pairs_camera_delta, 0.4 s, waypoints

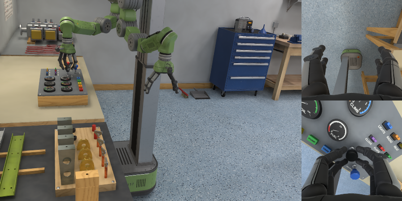R -503 -200 1789, -9 92 37, -87 -26 42, 20, tips 18 -18 147, 18 18 147, -18 18 147, -18 -18 147. L 51 -51 1425, -9 92 37, -96 2 -28, 126, tips 18 74 147, 18 -74 147, -18 -74 147, -18 74 147. Base. Camera 647, 9 -92 -37

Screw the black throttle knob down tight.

R: position x=+0 y=+0 z=+1 rotation rx=+0.4 ry=-4.9 rz=-2.3 grip=-3 thumb thumb_x=+0 thumb_y=+3 thumb_z=+0 index index_x=+0 index_y=-3 index_z=+0 middle middle_x=+0 middle_y=-3 middle_z=+0 ring ring_x=+0 ring_y=+3 ring_z=+0 | L: position x=+0 y=+0 z=+0 rotation rx=-0.1 ry=+0.0 rz=+0.1 | base forward=+0 left=+0 turn_left=+0.0
